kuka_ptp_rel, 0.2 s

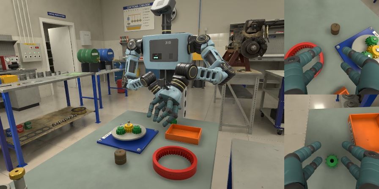R joints 23 2 -49 95 -136 72 -125, 389 159 69, 2 69 -73, 100 -3 0, 40, tips 19 -28 131, 19 28 131, -19 28 131, -19 -28 131. L joints 45 32 -40 82 -129 60 -92, 660 168 132, 57 -34 -75, -51 -86 0, 40, tips 19 28 131, 19 -28 131, -19 -28 131, -19 28 131. Torso joints 718. Base. Camera 1226 390 382, -87 -43 -25, -44 90 -3

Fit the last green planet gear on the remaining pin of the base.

R: PTP_REL {A1 -0.57, A2 0.31, A3 -0.24, A4 -1.30, A5 0.32, A6 -1.82, A7 -1.32}
L: GRIP(39.8)
